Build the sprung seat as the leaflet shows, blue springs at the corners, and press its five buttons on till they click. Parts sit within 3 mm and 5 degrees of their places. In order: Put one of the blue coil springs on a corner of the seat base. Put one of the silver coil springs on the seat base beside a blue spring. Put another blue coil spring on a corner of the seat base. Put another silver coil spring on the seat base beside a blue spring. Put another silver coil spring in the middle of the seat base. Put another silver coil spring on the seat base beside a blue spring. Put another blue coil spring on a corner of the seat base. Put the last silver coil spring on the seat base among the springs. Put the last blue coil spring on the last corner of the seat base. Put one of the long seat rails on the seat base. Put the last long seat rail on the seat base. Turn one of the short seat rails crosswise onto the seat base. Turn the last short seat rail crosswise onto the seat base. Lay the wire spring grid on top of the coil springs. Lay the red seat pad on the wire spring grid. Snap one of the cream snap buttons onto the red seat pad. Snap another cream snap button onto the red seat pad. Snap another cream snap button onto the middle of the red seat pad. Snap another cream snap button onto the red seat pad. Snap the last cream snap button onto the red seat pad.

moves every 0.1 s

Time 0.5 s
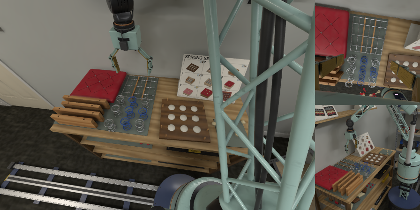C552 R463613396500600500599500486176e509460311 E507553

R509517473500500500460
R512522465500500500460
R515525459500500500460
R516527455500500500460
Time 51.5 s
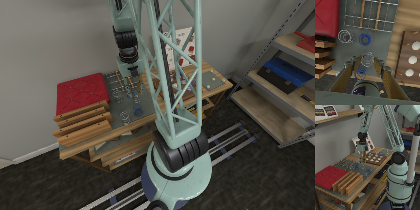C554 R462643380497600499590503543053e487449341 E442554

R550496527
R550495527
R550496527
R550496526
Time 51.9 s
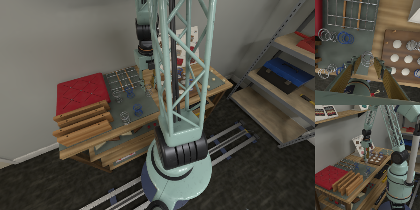C554 R486641393497600499590503543053e500449345 E442554

R550496527
R550496527
R550496527
R550496526
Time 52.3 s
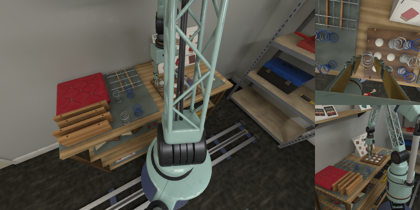C554 R505639403497600499590503543053e512450349 E442554

R550496527
R548497527
R543500523
R536503519
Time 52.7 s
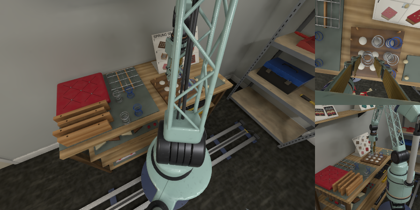C554 R525637414497600499590503543053e523452354 E442554

R524508513
R512510507
R504508503
R501504501
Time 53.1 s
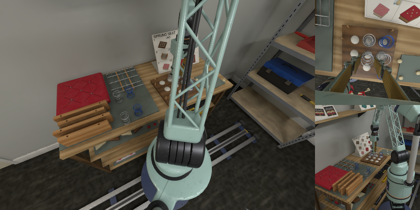C554 R535641418500600500590501543053e526455358 E442554

R500502501
hold
hold
R500501500
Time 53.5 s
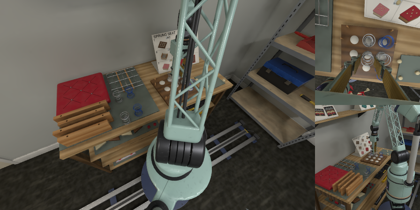C554 R535641418500600500590500543053e526455359 E442554

R500503500
R500507500
R500510500
R500511500
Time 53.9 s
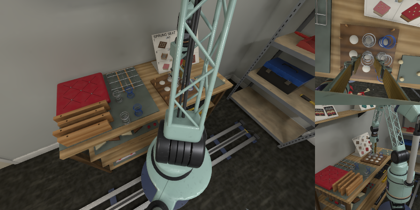C554 R535645418500600500590500543053e526456361 E442554

R500510500
R500507500
R500504500500500500510
R500501500500500500509
